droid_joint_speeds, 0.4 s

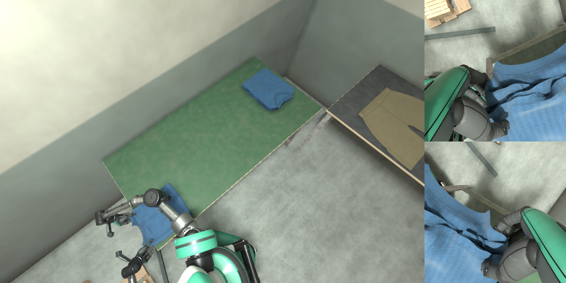R joints 91 62 -94 68 93 -94 -11, 442 -454 29, -78 -18 -60, 56 25 -79, 36, tips 15 21 124, 21 72 125, 4 72 125, -12 73 122, -28 75 109. L joints 83 -9 -90 71 87 -69 115, 360 -276 28, -59 -60 -54, -52 -23 82, 37, tips 15 -21 124, 21 -72 125, 4 -73 125, -12 -73 122, -28 -75 110. Torso joints 208. Base. Camera -66 -211 1366, -8 -41 -91, -96 27 -4

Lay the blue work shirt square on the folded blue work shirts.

[0.00, 0.04, 0.00, 0.05, 0.00, 0.00, 0.01, 0.70, 0.000, 0.009, -0.002, 0.000, -0.007, -0.001, 0.000, -0.006, -0.001, 0.000, -0.013, 0.000, 0.000, -0.009, 0.000, 0.00, -0.02, 0.00, 0.00, -0.01, 0.00, 0.02, 0.66, 0.000, -0.009, 0.000, 0.000, 0.005, 0.000, 0.000, 0.003, 0.000, 0.000, 0.010, 0.000, 0.000, 0.010, 0.000, 0.000, 0.000, 0.000, 0.000]
